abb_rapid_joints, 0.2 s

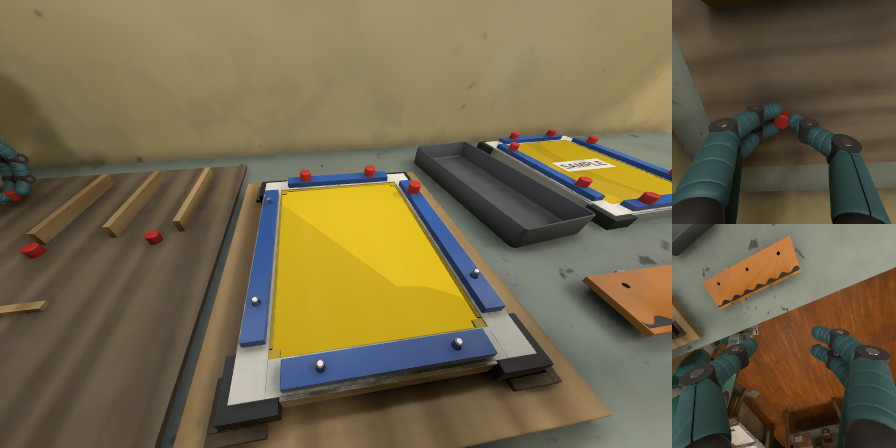R joints 87 108 -82 120 -76 79 -61, 335 -428 203, 0 0 -100, 1 -100 0, 60, tips 0 -39 145, 12 38 146, -12 38 146. L joints 43 89 -57 71 100 -67 4, 391 622 38, 1 1 -100, -97 -22 -1, 6, tips 0 12 144, 12 -10 145, -12 -12 146. Torso joints 483. Base. Head 12 41. Camera 191 17 245, 74 15 -66, 20 -98 0
T_ROB_R: MoveAbsJ [87.2,108.5,-82.1,119.7,-76.4,79.2,-61.2], vmax, fine, tool0;
T_ROB_R: g_MoveTo 59.6;
T_ROB_R: Set_thumb [0.0,-38.6,145.2];
T_ROB_R: Set_index [11.5,38.0,146.5];
T_ROB_R: Set_middle [-11.5,38.1,146.4];
T_ROB_L: MoveAbsJ [43.2,89.1,-57.1,71.2,99.9,-67.1,4.4], vmax, fine, tool0;
T_ROB_L: g_MoveTo 6.4;
T_ROB_L: Set_thumb [0.0,12.3,144.3];
T_ROB_L: Set_index [11.5,-10.3,145.4];
T_ROB_L: Set_middle [-11.5,-12.1,146.2];
Set_torso [482.5];
Set_base [0.0,0.0,0.0];
Set_head [11.5,41.4];

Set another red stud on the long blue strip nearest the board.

T_ROB_R: MoveAbsJ [87.2,108.5,-82.2,119.6,-76.4,79.2,-61.3], vmax, fine, tool0;
T_ROB_R: g_MoveTo 59.9;
T_ROB_R: Set_thumb [0.0,-38.9,145.2];
T_ROB_R: Set_index [11.5,37.9,146.8];
T_ROB_R: Set_middle [-11.5,38.0,146.7];
T_ROB_L: MoveAbsJ [45.0,92.6,-55.7,81.4,98.3,-69.5,6.6], vmax, fine, tool0;
T_ROB_L: g_MoveTo 0.1;
T_ROB_L: Set_thumb [0.0,-0.8,138.2];
T_ROB_L: Set_index [11.5,-0.4,141.5];
T_ROB_L: Set_middle [-11.5,2.1,139.9];
Set_head [11.5,41.3];
